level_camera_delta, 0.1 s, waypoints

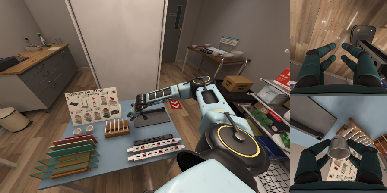R -85 577 463, -31 91 27, -65 1 -76, 35, tips 19 -25 131, 19 26 131, -19 25 130, -19 -24 130. L -481 402 -289, 0 100 0, 76 0 64, 12, tips 19 15 131, 19 -14 131, -19 -14 131, -19 14 131. Base. Head -40 40. Camera 1511, 0 64 77, 100 0 0

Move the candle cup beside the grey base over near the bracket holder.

R467528446500486500485t500512496i500479493m500482494r500517494 L500500500500501499501t500500500i500500500m500500500r500500500 B500500500 E501500
